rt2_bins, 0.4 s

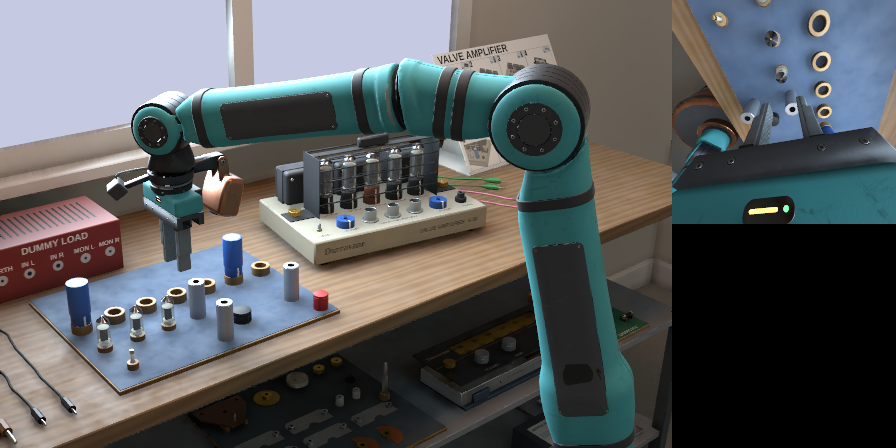R 691 248 129, 0 -1 -100, 98 -21 0, 35. Camera -352 1100 762, 59 -70 -40, -76 -64 1

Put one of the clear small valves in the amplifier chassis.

0 130 136 109 129 128 129 175
